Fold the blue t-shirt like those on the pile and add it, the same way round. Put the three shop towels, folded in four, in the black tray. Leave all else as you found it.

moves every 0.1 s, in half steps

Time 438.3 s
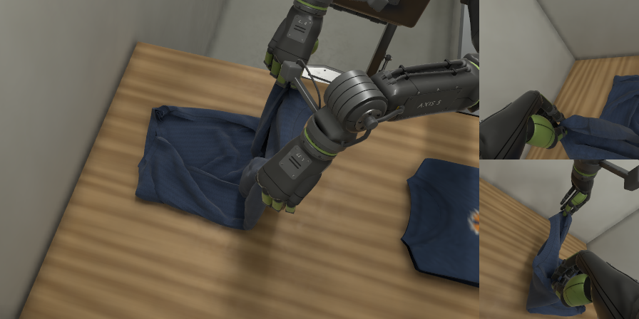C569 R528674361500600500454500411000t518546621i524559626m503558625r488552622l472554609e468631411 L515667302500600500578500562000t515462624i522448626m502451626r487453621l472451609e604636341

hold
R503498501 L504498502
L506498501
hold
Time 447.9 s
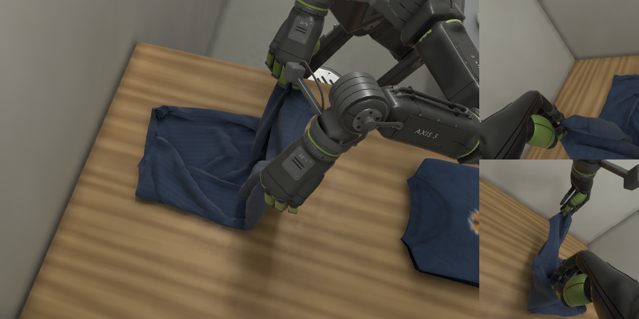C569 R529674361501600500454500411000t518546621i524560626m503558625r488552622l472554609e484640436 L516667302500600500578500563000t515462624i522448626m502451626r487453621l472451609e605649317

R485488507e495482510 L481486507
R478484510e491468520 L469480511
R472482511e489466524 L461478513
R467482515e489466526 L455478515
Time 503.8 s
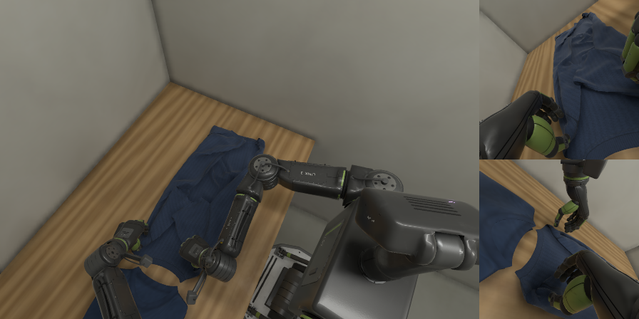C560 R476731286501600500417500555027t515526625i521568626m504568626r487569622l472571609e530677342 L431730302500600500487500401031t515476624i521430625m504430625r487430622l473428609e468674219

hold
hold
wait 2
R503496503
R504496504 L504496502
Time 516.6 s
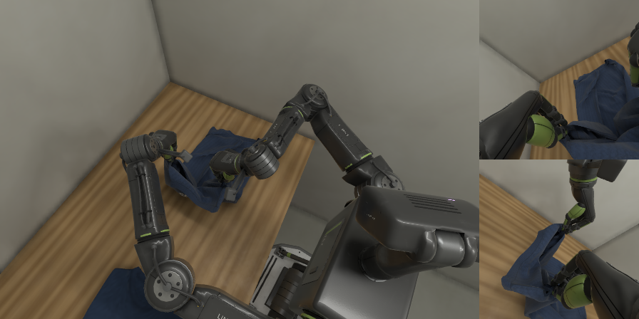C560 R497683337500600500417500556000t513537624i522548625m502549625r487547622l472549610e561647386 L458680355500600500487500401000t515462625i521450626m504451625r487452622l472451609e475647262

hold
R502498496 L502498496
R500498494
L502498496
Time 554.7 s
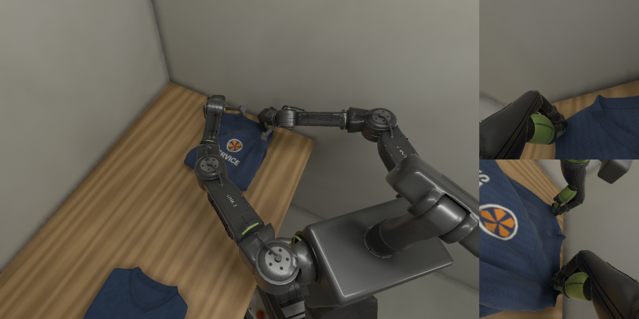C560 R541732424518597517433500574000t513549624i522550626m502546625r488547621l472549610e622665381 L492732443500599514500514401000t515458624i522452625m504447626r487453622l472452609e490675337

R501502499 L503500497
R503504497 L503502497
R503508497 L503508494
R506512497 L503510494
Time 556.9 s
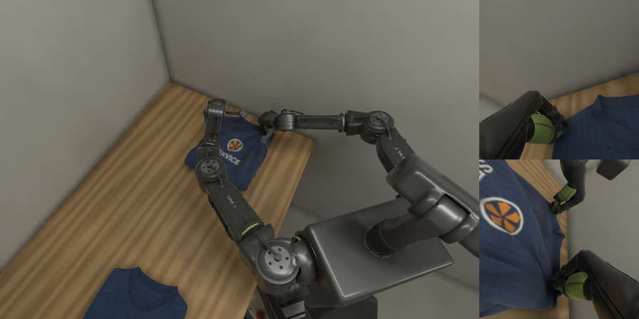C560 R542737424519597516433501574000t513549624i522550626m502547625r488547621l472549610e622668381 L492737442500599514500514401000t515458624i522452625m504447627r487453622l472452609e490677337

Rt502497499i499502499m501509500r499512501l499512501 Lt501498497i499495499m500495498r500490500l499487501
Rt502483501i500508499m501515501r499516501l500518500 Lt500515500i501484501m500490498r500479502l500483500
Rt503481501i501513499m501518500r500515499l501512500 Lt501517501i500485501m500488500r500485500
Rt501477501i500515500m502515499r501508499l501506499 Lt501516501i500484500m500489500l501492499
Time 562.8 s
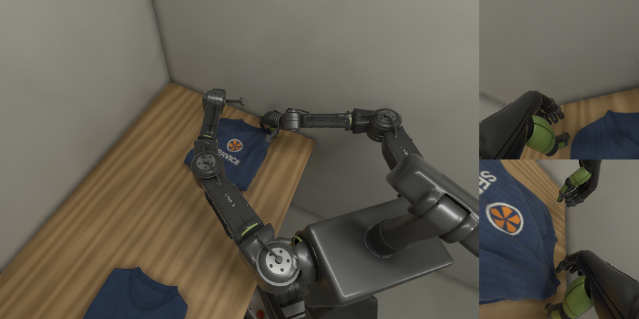C560 R544734421516598514433500574066t515508624i521580626m504598626r488598621l473595607e627666382 L492722442500599510500510401025t515473624i521434625m504434625r487433622l472431609e487669337

Rm500509500r500505500
Rm500506500r500504500
Rm500502500r500504500
Rr500504500
Rr500504500
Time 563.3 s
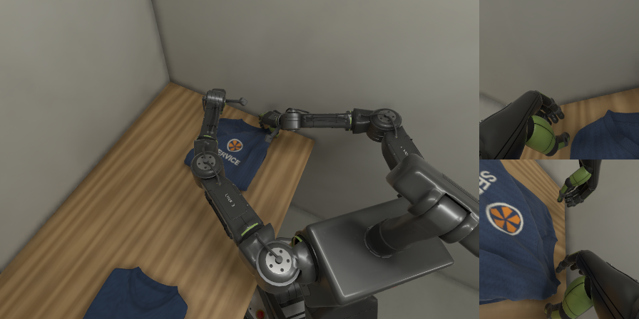C560 R544734421516598514433500574072t515508624i521580626m504610625r487609621l472599605e627666382 L492722442500599510500510401025t515473624i521434625m504434625r487433622l472431609e487669337

hold
R503498497
hold
R501496499t500504500i500497500m500491500r500491501l500495502 Lt500507500i500493500m500493500r500492500l500492500
R501486499m500485500r500485501l501490504 L502492496500498500500t500510500i500490500m500490500r500490500l500490500
R501474499t500504500r500487500e499482501 L500486494497496500500
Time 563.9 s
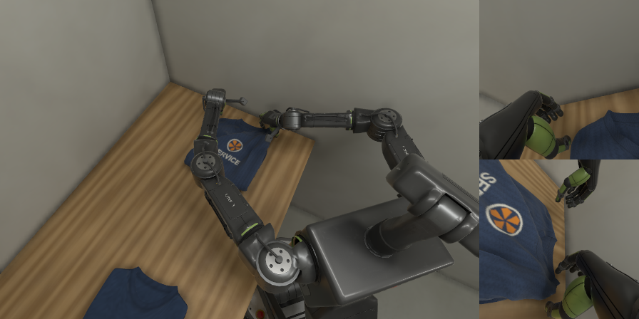C560 R545732421516598514433500574061t515511624i521577626m504598625r488598622l472592608e627666382 L492722442500600510501510401040t515480624i521426625m504426625r487425622l472423609e487669337

R502460496t500503500m500488500r500488500l500488502e501474501 L500478489497494500500e496482501
R500450494499498501500t500503500m500488500r500488500l500488500e504474502 L499476484497492500500
R500448494498496504500t500503500m500488500r500488500l500496500e508476503 L496474481497490500500
R499456493496496507500t500503500m500488500r500488500l500498500 L495480477494488500500
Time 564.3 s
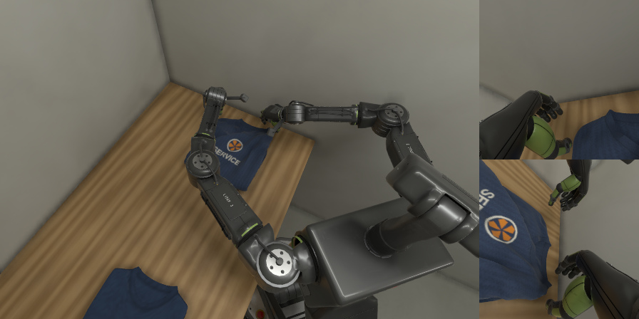C560 R544723420514598513432500573050t515515624i521577626m504583625r488583622l473581609e629660382 L491717439500600507508507401044t515483624i521424625m504424625r487423622l472421609e485665335

R495462483490492510500t500503500m500495500r500495500 L494482473493486498500
R491464476488490511500m500495500r500496500 L490484466493484498500
R486468464487490512500t501504500i500497500m500499500 L487486460494484500500
R482472457485488514500t500499500i500499500 L486486459494484500500
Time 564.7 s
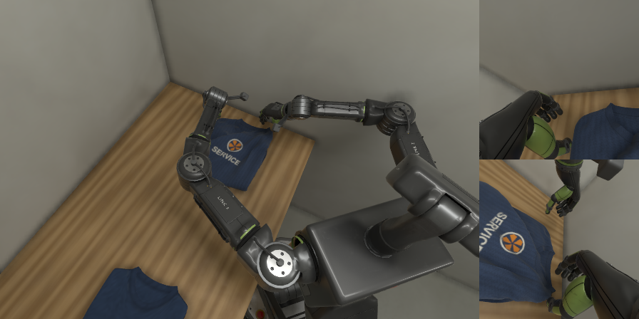C560 R541716414505600505427500568043t515518624i521575626m504577625r488577622l473579610e632658382 L488714432500600503519503402044t515483624i521424625m504424625r487423622l472421609e479662331

R481480463488490511500t500499500m500499500 L488490464494488500500
R488488473493494507500t500499500i500501500 L492494474494492500500
R493494484 L498496486
R500498494499500501500
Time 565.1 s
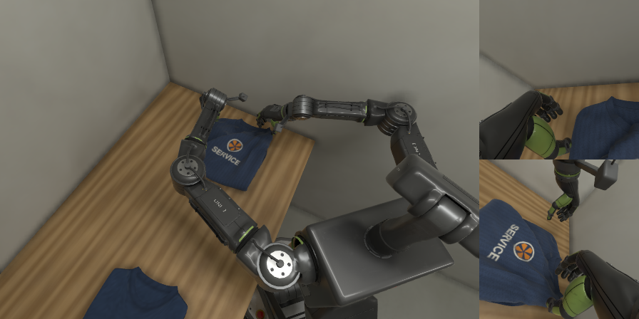C560 R538714409500600500424500565044t515517624i521576626m504576625r488577622l473579610e633658382 L487714427500600500525500403044t515483624i521424625m504424625r487423622l472421609e476660328

hold
hold
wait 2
R501492499 L503492497
R501480499e497480500 L503480497e501482501
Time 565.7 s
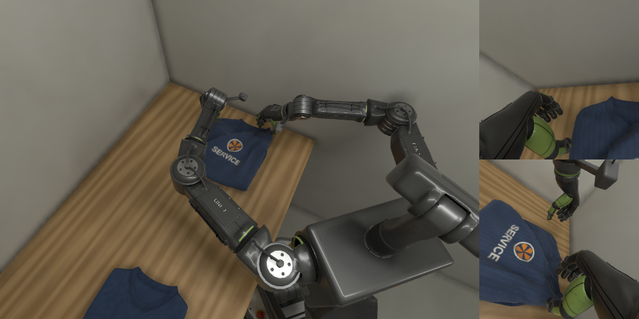C560 R538713409500600500424500565044t515517624i521576626m504576625r488577622l473579610e633658382 L487713427500600500524500403044t515483624i521424625m504424625r487423622l472421609e476660328

R501464499e497464500 L501464499e501464501
R501450499e500454500 L501450499e503456503
R503446497e500454500 L503444497e503454503
R503444497e500452500 L503444497e503452503
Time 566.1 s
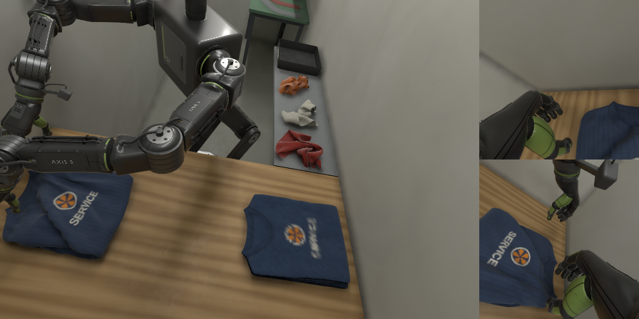C552 R379665371500600500465500406044t515517624i521576626m504576625r488577622l473579610e372611470 L381665317500600500583500556044t515483624i521424625m504424625r487423622l472421609e477613340

R501448502e502454499 L501448502e498454501
R501460502e501464497 L503460501e496464502
R502470504e501468497 L503468501e496468502
R501480502e499476498 L501478502e496476502
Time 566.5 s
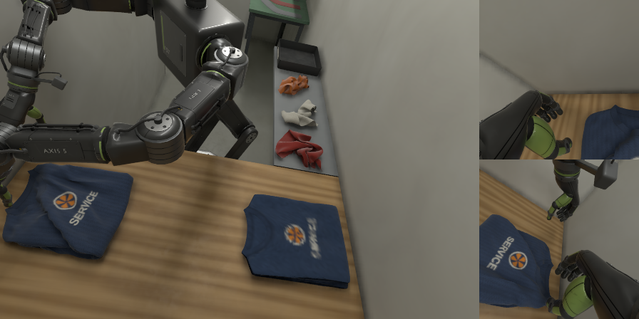C552 R380658371500600500465500406044t515517624i521576626m504576625r488577622l473579610e372602470 L381658316500600500583500556044t515483624i521424625m504424625r487423622l472421609e478604340

hold
hold
hold
L502494504
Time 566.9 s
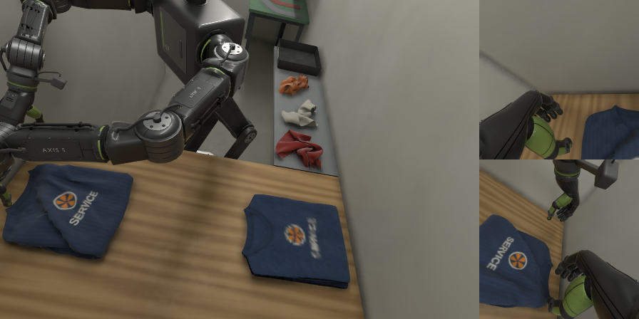C552 R379657371500600500465500406044t515517624i521576626m504576625r488577622l473579610e372601469 L381657316500600500583500556044t515483624i521424625m504424625r487423622l472421609e477603340

hold
R502496504 B500500504
B500499515
B500499531
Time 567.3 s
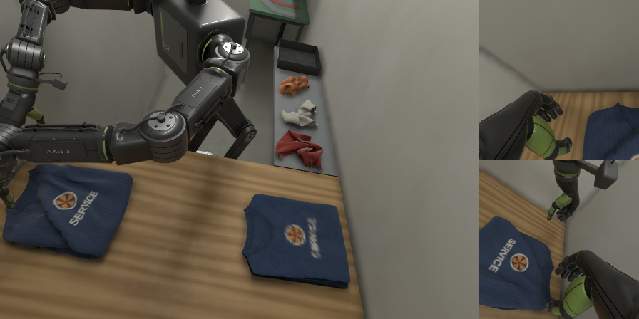C552 R382657368500600500468500405044t515517624i521576626m504576625r488577622l473579610e372601468 L385657314500600500581500559044t515483624i521424625m504424625r487423622l472421609e479603340

B501499545
B501498556
B501497565
B501497571
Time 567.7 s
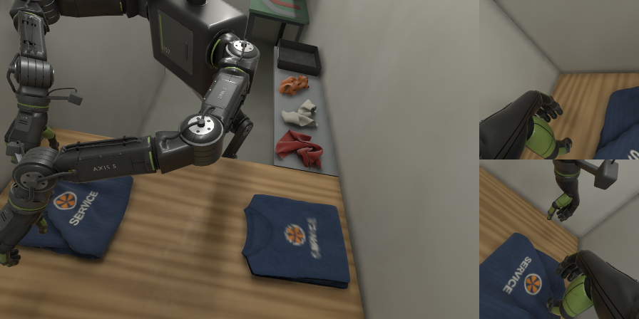C552 R399657351500600500485500401044t515517624i521576626m504576625r488577622l473579610e371601450 L411657298500600500569500572044t515483624i521424625m504424625r487423622l472421609e498603341

B501498573
B501498571
L502498504 B501498565
B500498557
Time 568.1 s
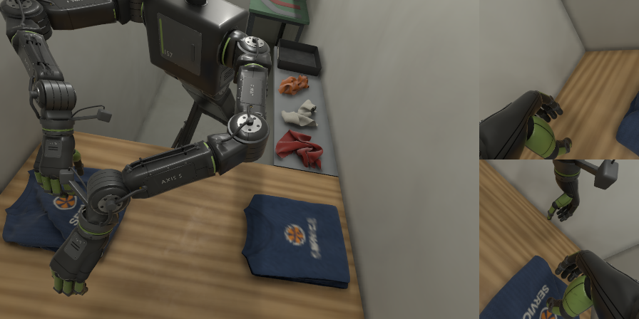C552 R423657336500600500505500400044t515517624i521576626m504576625r488577622l473579610e375601426 L446657287500600500553500585044t515483624i521424625m504424625r487423622l472421609e522603346

B500499545
B500499532
B500499516
B500498508
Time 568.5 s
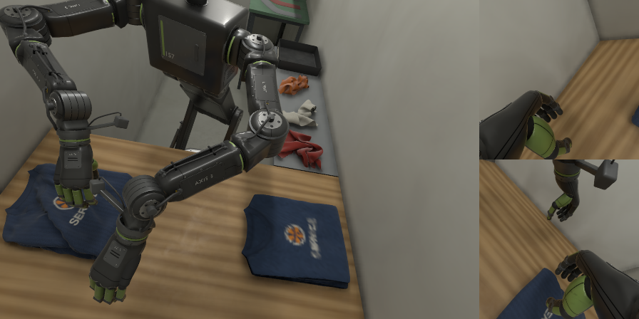C552 R433657332499600500513500401044t515517624i521576626m504576625r488577622l473579610e379601415 L460657285500600500546500589044t515483624i521424625m504424625r487423622l472421609e534603351

B500495513
B499489527
B497484541
B497479553
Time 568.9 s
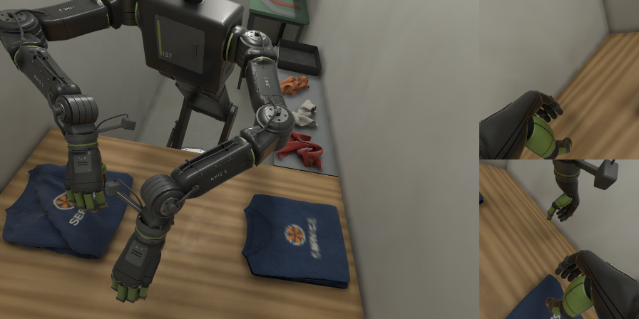C552 R441657330500600500523500403044t515517624i521576626m504576625r488577622l473579610e379601410 L472657286500600500538500593044t515483624i521424625m504424625r487423622l472421609e538603357

B497476562
B497473569
B496472573
B496471575
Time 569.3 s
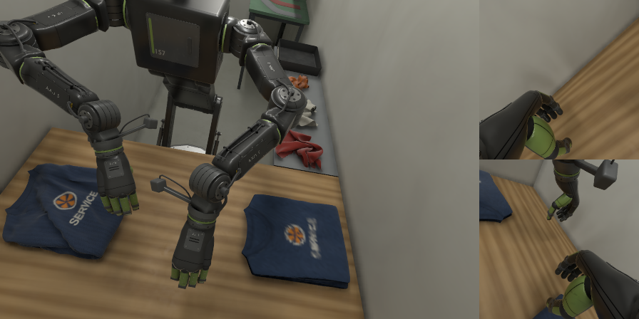C552 R459657330500600500542500409044t515517624i521576626m504576625r488577622l473579610e382601395 L498657293500600500518500598044t515483624i521424625m504424625r487423622l472421609e548603376

B497471574
B497472570
B497475563
B497479554
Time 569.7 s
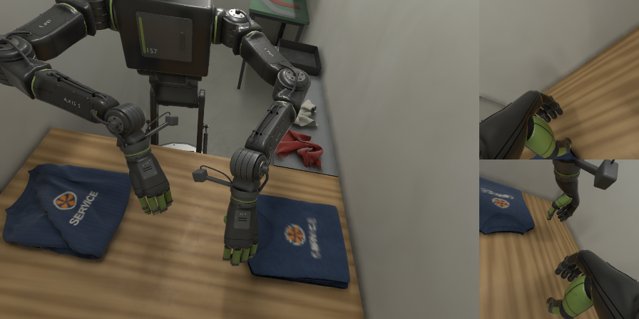C552 R475657333500600500560500420044t515517624i521576626m504576625r488577622l473579610e388601381 L522657305500600500497500600044t515483624i521424625m504424625r487423622l472421609e555603397

B498484543
B498489530
B499494516
hold
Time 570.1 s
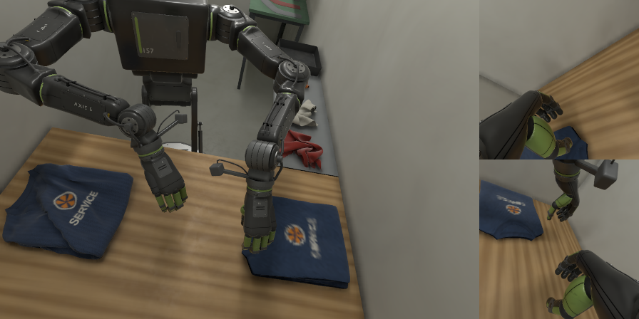C552 R482657335500600500566500425044t515517624i521576626m504576625r488577622l473579610e392601375 L531657310500600500490500599044t515483624i521424625m504424625r487423622l472421609e556603407

hold
hold
hold
hold
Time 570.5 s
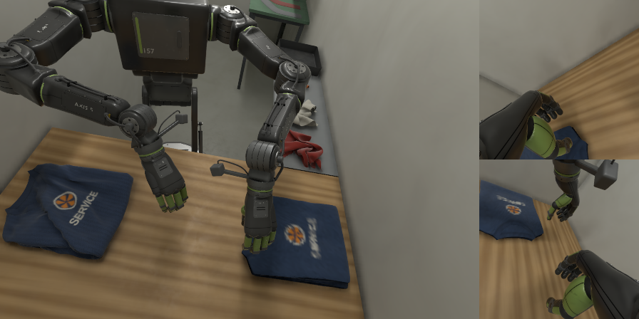C552 R482657335500600500566500425044t515517624i521576626m504576625r488577622l473579610e392601375 L531657310500600500490500599044t515483624i521424625m504424625r487423622l472421609e556603407

R486502493t500499500i500501500m500501500r500501500 L498498516t500501500i500499500m500499500r500499500l500499500
R474506480500498500500 L500502530
R463512468 L501504543
R457514460500498500500 L500506552
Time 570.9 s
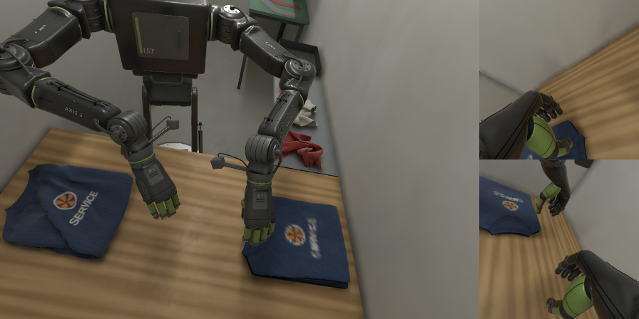C552 R478659331500600500566500425046t515516624i521577626m504577625r488578622l473579610e389602376 L531658315500600500490500599046t515483624i521423625m504423625r487423622l472421609e561603410

R448516455500496500500 L501508558
R446518454499496498500 L498508562
R447518457499496498500 L495508561
R451518467 L493510555e524498527
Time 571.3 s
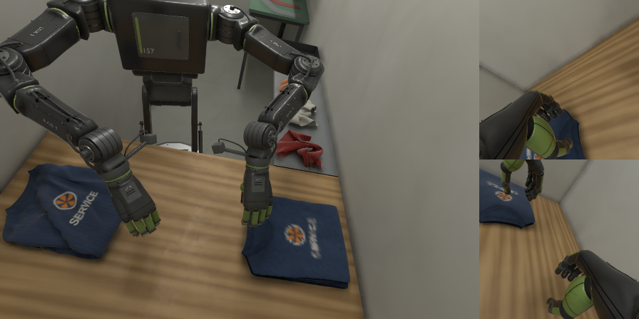C552 R466663320500600500569500427046t515516624i521577626m504577625r488578622l473579610e384606377 L531660329500600500490500599046t515484624i521423625m504423625r487423622l472421609e569604418

R454516474500498500500 L491512550
R455516480e483506505 L487510547
R457514486 L478510546500498500500
R460512487 L468510546
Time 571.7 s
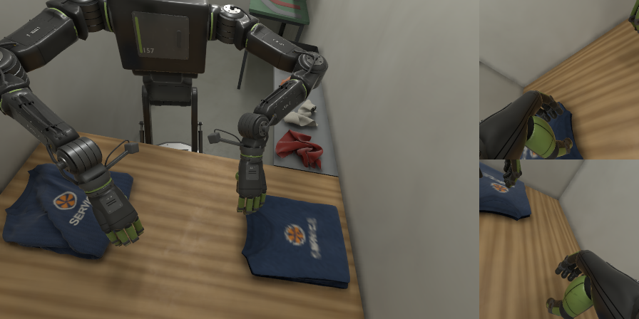C552 R458667316500600500569500428046t515516624i521577626m504577625r488578622l473579610e379608378 L528662338500600499489501599046t515484624i521423625m504423625r487423622l472421609e573604423

R460514487 L458512548
R460514489 L449512548
R459514491 L442512547
R462514492 L434514545500498500500
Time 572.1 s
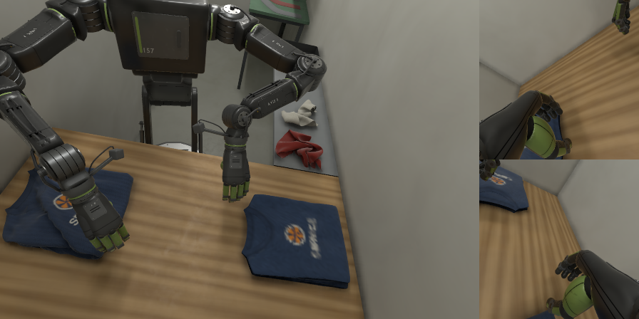C552 R448671312500600500569500428046t515516624i521577626m504577625r488578622l473579610e375610380 L516666349500600499489501599046t515484624i521423625m504423625r487423622l472421609e573606423

R464512491 L429514543e477506471
R466512493 L425514543
R467512494 L423514539
R470512495 L422514535502498499500
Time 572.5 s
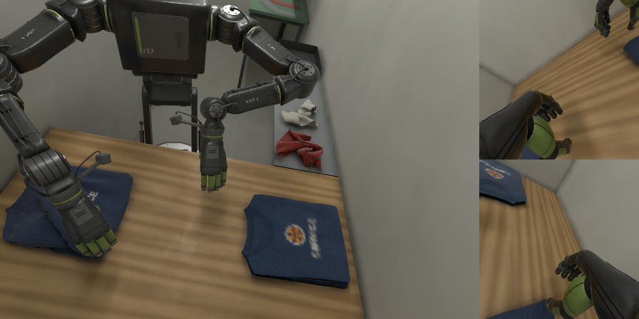C552 R442673310500600500569500428046t515516624i521577626m504577625r488578622l473579610e372613381 L502669357500600499488501599046t515484624i521423625m504423625r487423622l472421609e567608417

R475512498 L422514531
R478512499e496504502 L423516528
R480512500e493502505 L427516522
R483512501e498506501 L429516517
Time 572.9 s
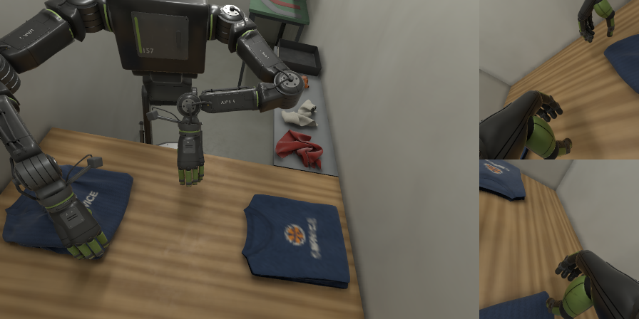C552 R436677309500600500569500428046t515516624i521577626m504577625r488578622l473579610e369614382 L483673363501600500487500599046t515484624i521423625m504423625r487423622l472421609e556613407

R486514504 L433516511500498500500
R488512503 L435516510e438516468
R490512502 L435516510e440514471
R490512502 L434516508e437518475
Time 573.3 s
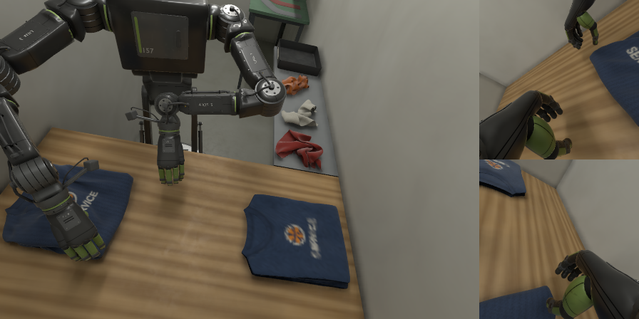C552 R433680309500600500569500428046t515516624i521577626m504577625r488578622l473579610e368615383 L469677365501600500486500599046t515484624i521423625m504423625r487423622l472421609e543616400

R493512503 L434518508e434520478
R493512503 L432518509e433518481
R493510503 L433518511498498501500
R493512503 L435518510
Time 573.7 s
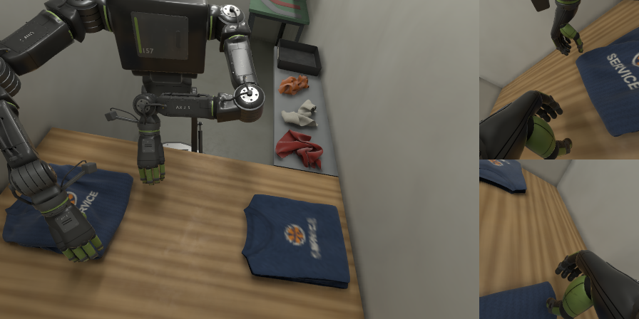C552 R431683309500600500569500428046t515516624i521577626m504577625r488578622l473579610e368617384 L454682366500600500485500599046t515484624i521423625m504423625r487423622l472421609e528621396

R494512502 L432518509
R497512503 L434518508
R499510503 L439518509e439534504
R501508502 L445516508e447548514
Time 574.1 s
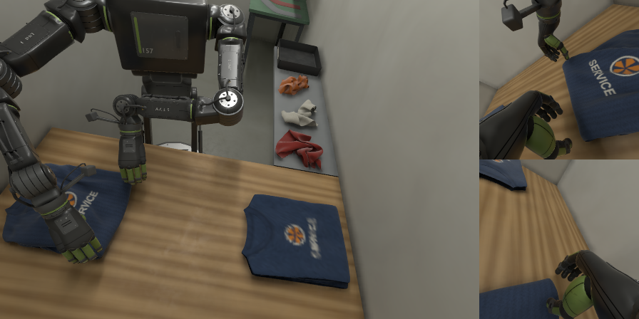C552 R430686309500600500569500428046t515516624i521577626m504577625r488578622l473579610e368618384 L440686367501600500485500599046t515484624i521423625m504423625r487423622l472421609e514627395

R502506504 L456512508e455550517
R502504504 L468510507e468540516
L484504504e481524510
L494498502
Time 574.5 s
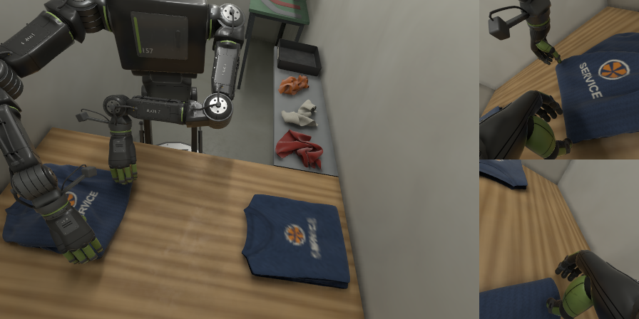C552 R430688309500600500569500428046t515516624i521577626m504577625r488578622l473579610e368619384 L434688368501600500485500599046t515484624i521423625m504423625r487423622l472421609e507635398

hold
hold
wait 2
R503498503 L505498502
R504496505 L507500501
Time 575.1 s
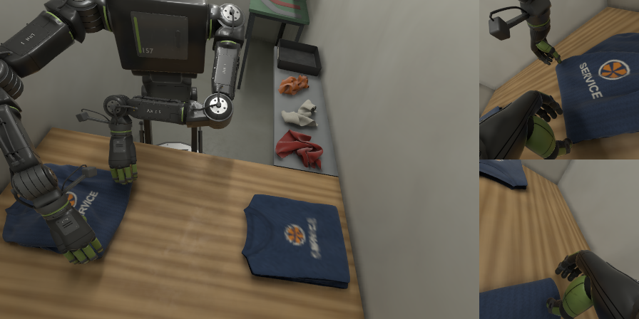C552 R431688309500600500569500428046t515516624i521577626m504577625r488578622l473579610e368619384 L434688368500600500485500599046t515484624i521423625m504423625r487423622l472421609e507635399

hold
hold
hold
R503504501 L499502503
R503510501 L499510503e495518509
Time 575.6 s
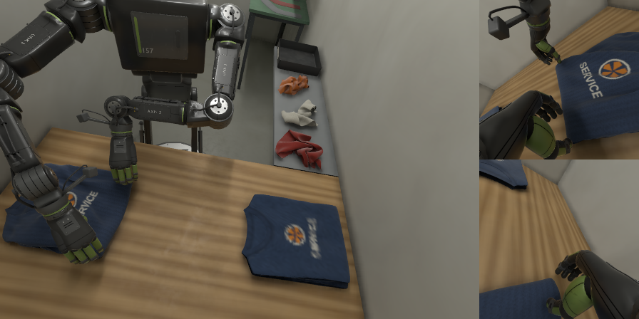C552 R431688309500600500569500428046t515516624i521577626m504577625r488578622l473579610e368619384 L434688368500600500485500599046t515484624i521423625m504423625r487423622l472421609e507635399

R505518502500498500500 L498518505e495532515
R504522500 L498524505e494530516
R504526500 L497528503
R504526500 L497528503e493524514
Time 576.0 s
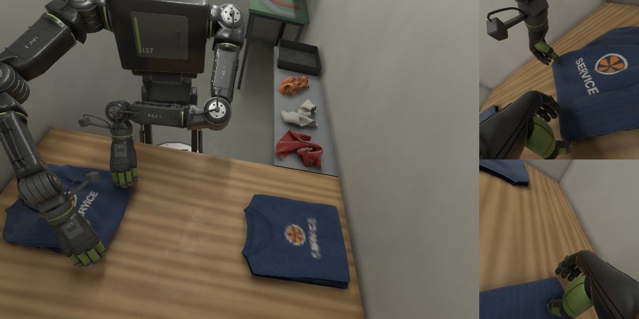C552 R431694309500600500570500428046t515516624i521577626m504577625r488578622l473579610e370622384 L433694369500600500485500599046t515484624i521423625m504423625r487423622l472421609e506641402

R504528500 L498528505e493532518
R504526500 L498526505e494526518
R504520500 L499520503
R503512501 L499514503
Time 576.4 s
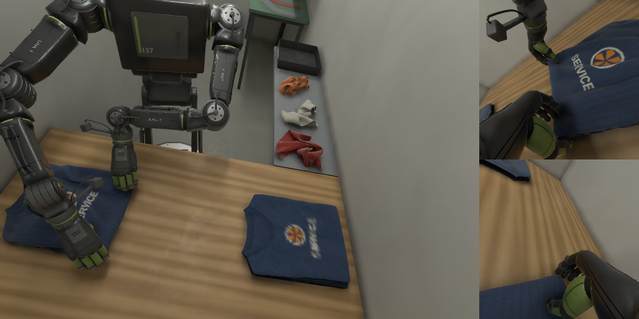C552 R432699308500600500570500428046t515516624i521577626m504577625r488578622l473579610e373625384 L432700369500600500485500599046t515484624i521423625m504423625r487423622l472421609e505646405

hold
hold
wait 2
R501498502
R501500502 L503500501i500500501
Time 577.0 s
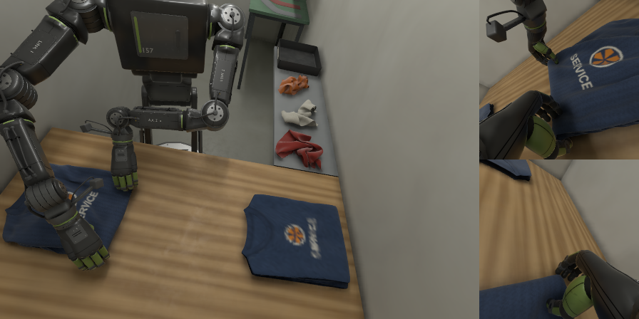C552 R432700308500600500570500428046t515516624i521577626m504577625r488578622l473579610e374626384 L432700369500600500485500599046t515484624i521423625m504423625r487423622l472421609e505647405

R502502504t500501500 L501502502
R502504504 L502504504
R502504504 L502504504
R503504501 L503504501
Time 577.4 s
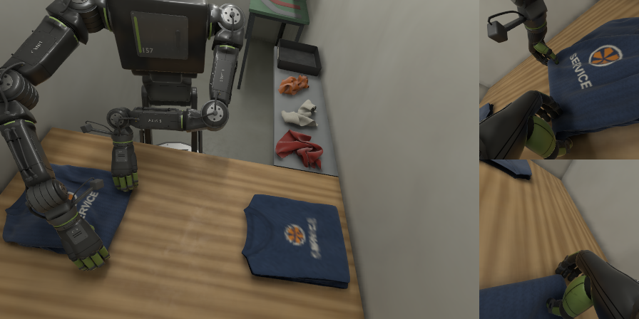C552 R432701309500600500570500428046t515516624i521577626m504577625r488578622l473579610e374627384 L432701369500600500485500599046t515484624i521423626m504423625r487423622l472421609e505647405

R503504501 L503504501i500500499
R502506504
R502506504 L502502504m500500501
hold
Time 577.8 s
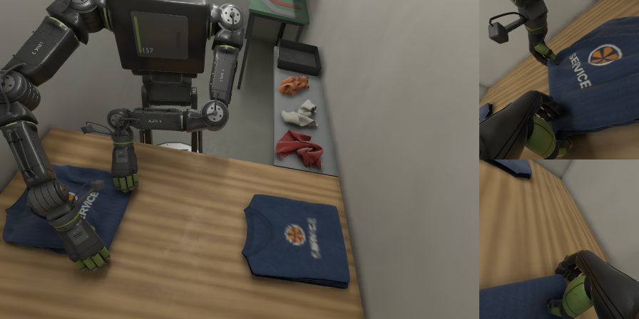C552 R432702308500600500570500428046t515516624i521577626m504577625r488578622l473579610e375628384 L432702369500600500485500599046t515484624i521423625m504423625r487423622l472421609e505647406

L501500502
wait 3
Rt501501501 Lm501500500
Li499501501
Rt501502500 L503502501
R502504504
R502506504 Lm500499500
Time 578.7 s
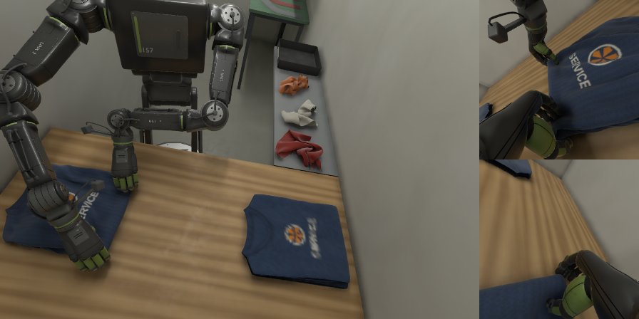C552 R432703308500600500570500428046t515516625i521577626m504577625r488578622l473579610e375628384 L432702369500600500485500599046t515484624i520423626m505423625r487423622l472421609e505647406

Rt500502500 L502504504
Lm499499500
Li500500499
L503502501
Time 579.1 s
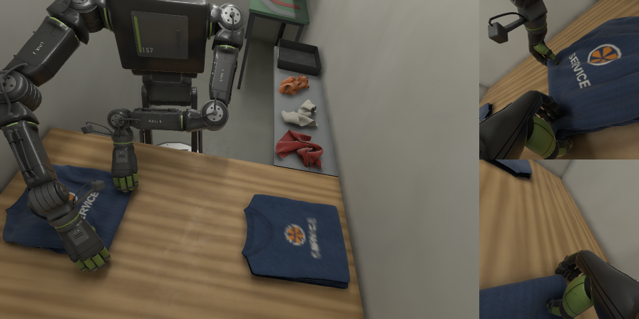C552 R432703308500600500570500428046t515516625i521577626m504577625r488578622l473579610e375628384 L432702369500600499485501599046t515484624i520423625m504423625r487423622l472421609e505647406

Li501500500
hold
Lm500499501
Rt500503500
hold
Rt500506500i500494500m500495500r500495500l500497500 Lt500495500i500505500m500505500r500505500l500506500
hold
Ri500494500m500495500r500495500l500497500 Li500505500m500506500r500505500l500506500
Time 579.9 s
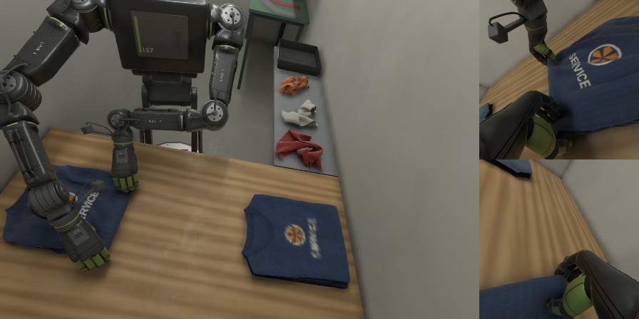C552 R432703308500600500570500428041t515517625i521572626m504573625r488574622l473577610e375628384 L432702369500600499485501599040t515480624i521426625m504426625r487426622l472425609e505647406

Rt500501500i500494500m500495500r500495500l500497500 Lt500497500i500505500m500505500r500505500l500505500
Ri500494500m500495500r500495500l500497500 Lt500497500i500505500m500505500r500505500l500505500
R502506504i500493499m500495500r500495500l500496500 L502504504t500497500i500505500m500506500r500506500l500505500
Ri500493499m500495500r500495500l500496500 Lt500496500i500506500m500506500r500506500l500505500
